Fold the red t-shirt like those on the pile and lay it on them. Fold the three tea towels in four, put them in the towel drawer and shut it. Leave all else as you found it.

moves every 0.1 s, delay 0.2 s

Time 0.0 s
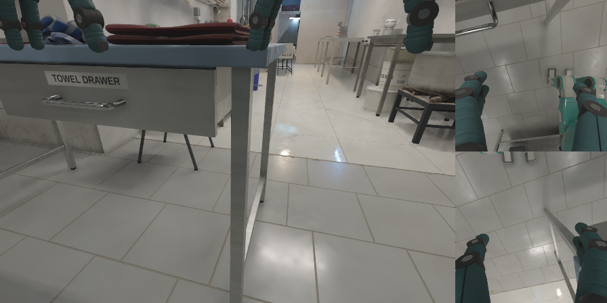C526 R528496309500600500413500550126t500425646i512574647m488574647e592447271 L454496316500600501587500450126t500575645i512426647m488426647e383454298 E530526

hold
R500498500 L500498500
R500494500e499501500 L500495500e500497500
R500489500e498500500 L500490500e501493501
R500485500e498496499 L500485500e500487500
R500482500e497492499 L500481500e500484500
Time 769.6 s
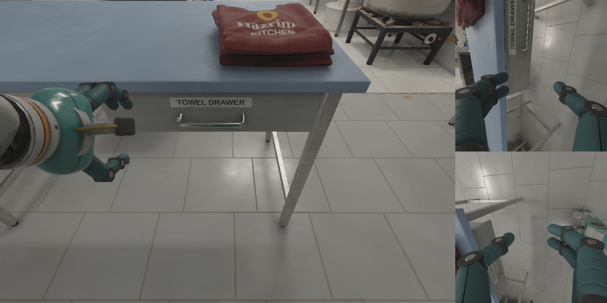C546 R578534296496598521501521402050t500466646i512533647m488533647e636456238 L458551310506565575504575434071t500545646i512457647m488457647e399461272 E500546

L481486479497500499500e477483482
L489490488499500499500e486489488
hold
L500501500499500500500
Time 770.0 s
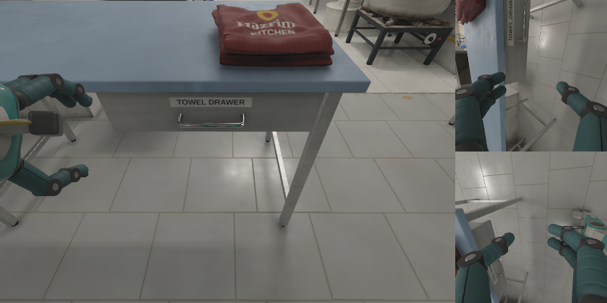C546 R578534296496598521501521402050t500466646i512533647m488533647e636456238 L450544301508568573504573431079t500549646i512453647m488453647e390454265 E500546

hold
hold
hold
hold
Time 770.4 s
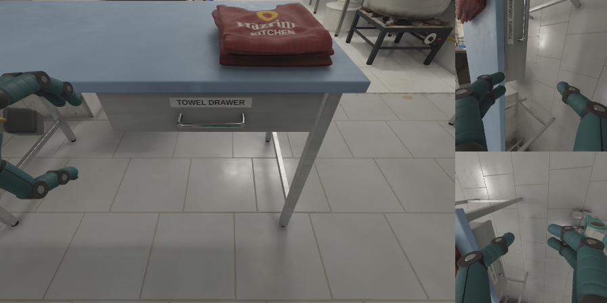C546 R578534296496598521501521402050t500466646i512533647m488533647e636456238 L450544301509569572504572431079t500549646i512453647m488453647e390454265 E500546

L500500501
L500500502
hold
hold
hold
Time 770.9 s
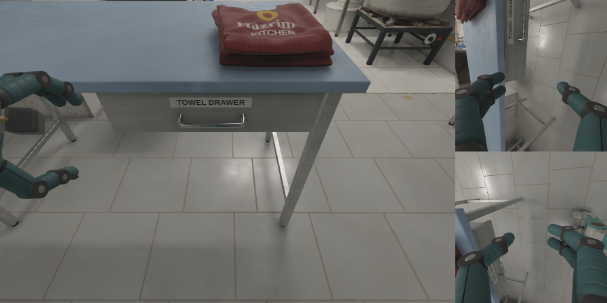C546 R578534296496598521501521402050t500466646i512533647m488533647e636456238 L450544301509569572504572431079t500549646i512453647m488453647e390454265 E500546

hold
hold
hold
hold
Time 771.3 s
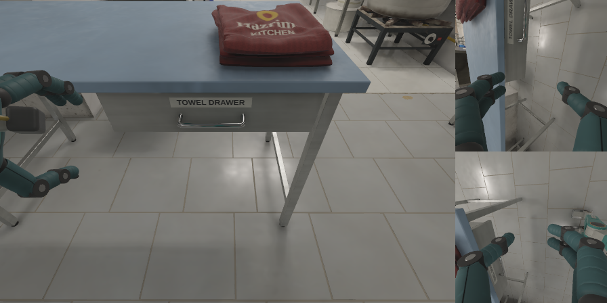C546 R578534296496598521501521402050t500466646i512533647m488533647e636456238 L450544301509569572504572431079t500549646i512453647m488453647e390454265 E500546

hold
hold
hold
hold
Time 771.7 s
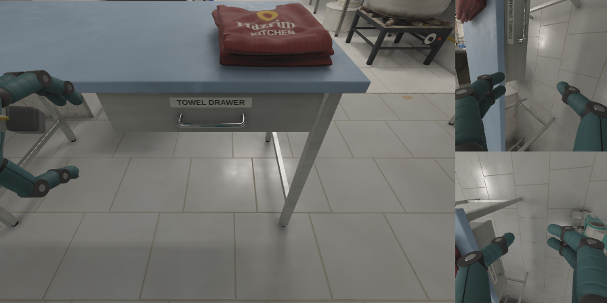C546 R578534296496598521501521402050t500466646i512533647m488533647e636456238 L450544301509569572504572431079t500549646i512453647m488453647e390454265 E500546

done
